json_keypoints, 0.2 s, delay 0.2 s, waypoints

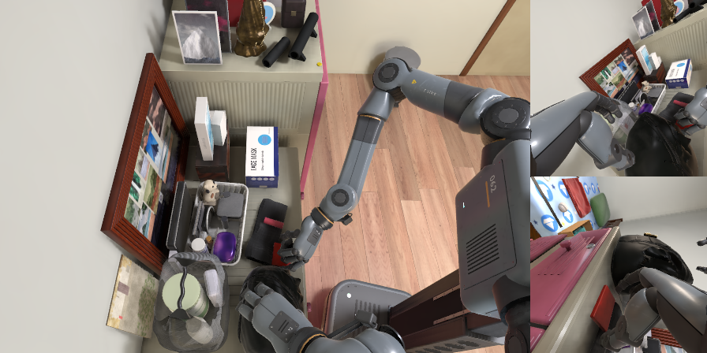R 504 42 1134, 70 9 -70, -4 100 9, 51, tips 17 1 123, 28 92 125, 6 44 75, -13 41 67. L 495 235 1360, 11 -18 -98, -89 41 -18, 62, tips 17 -8 124, 27 -86 125, 6 -87 125, -16 -86 121. Camera 494 361 2058, 10 -50 -86, -97 -22 2
{"right": {"points": [419.9, 31.3, 1218.3, 505.9, 6.7, 1130.7, 503.1, 77.4, 1136.9], "thumb": [16.6, 0.6, 123.2], "index": [27.7, 92.4, 125.2], "middle": [5.6, 43.8, 74.9], "ring": [-13.1, 40.5, 66.5]}, "left": {"points": [481.0, 256.7, 1477.5, 457.9, 252.5, 1352.8, 531.4, 218.5, 1367.5], "thumb": [16.7, -7.6, 123.7], "index": [27.1, -86.0, 124.7], "middle": [5.6, -86.7, 125.1], "ring": [-16.1, -86.4, 121.3]}}

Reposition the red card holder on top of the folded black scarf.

{"right": {"points": [419.9, 31.4, 1206.3, 505.9, 7.3, 1118.7, 503.1, 77.1, 1124.9], "thumb": [16.8, 1.2, 123.2], "index": [27.6, 91.9, 125.1], "middle": [5.6, 43.8, 75.0], "ring": [-13.2, 40.5, 66.6]}, "left": {"points": [480.5, 255.3, 1477.9, 457.4, 251.4, 1353.2, 530.8, 217.3, 1367.8], "thumb": [16.6, -7.3, 123.7], "index": [27.2, -86.2, 124.8], "middle": [5.6, -86.5, 125.0], "ring": [-16.1, -86.8, 121.3]}}
